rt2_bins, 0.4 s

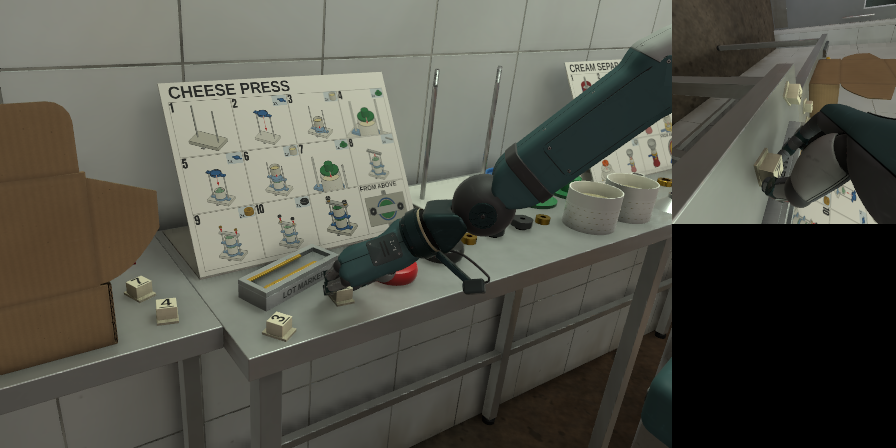R 320 -469 23, -19 -66 -72, 96 -28 1, 12, tips 15 27 124, 16 64 125, 6 44 67. Base. Camera 831 17 430, -65 -64 -40, -72 69 5

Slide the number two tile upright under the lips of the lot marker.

0 128 128 128 129 128 129 221 128 124 129 128 132 129 128 128 128 128 128 128
